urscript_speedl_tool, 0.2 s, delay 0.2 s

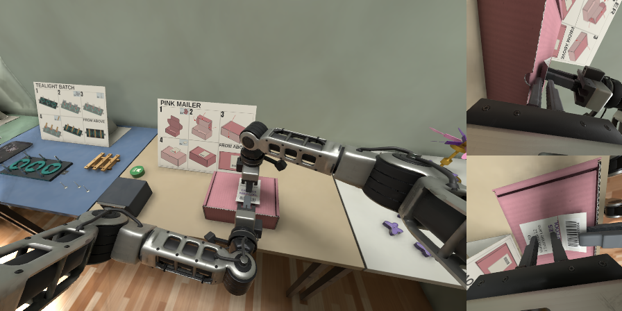R 56 461 370, 0 100 3, -16 3 -99, 26. L 44 456 300, 15 26 95, 4 -97 26, 10. Base. Head 5 41. Camera 557, 0 66 75, 100 0 0

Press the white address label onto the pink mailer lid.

speedl(in_tool([0.000, 0.000, 0.000, 0.00, 0.00, 0.00]), a=5) # right
rq_move(195) # right
speedl(in_tool([0.001, -0.001, -0.002, 0.00, 0.00, 0.00]), a=5) # left
rq_move(232) # left
set_base([0.000, 0.000, 0.00])
set_head([0.00, 0.00])
